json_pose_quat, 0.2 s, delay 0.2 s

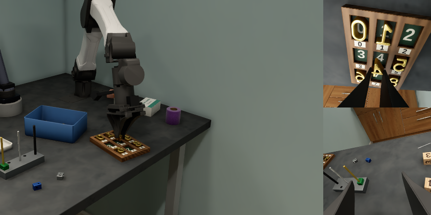R 277 -351 121, 87 34 -36, 28 -94 -19, 75. L 442 66 43, 28 -14 -95, 29 96 -6, 18. Camera 1101 -744 553, -50 78 -37, 82 56 8
{"right": {"position": [0.277, -0.351, 0.121], "rotation": [0.160, -0.821, -0.068, -0.544], "gripper": 0.075}, "left": {"position": [0.442, 0.066, 0.043], "rotation": [0.153, 0.140, 0.977, -0.050], "gripper": 0.018}}

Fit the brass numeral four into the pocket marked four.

{"left": {"position": [0.442, 0.066, 0.037], "rotation": [0.155, 0.139, 0.977, -0.051], "gripper": 0.008}}
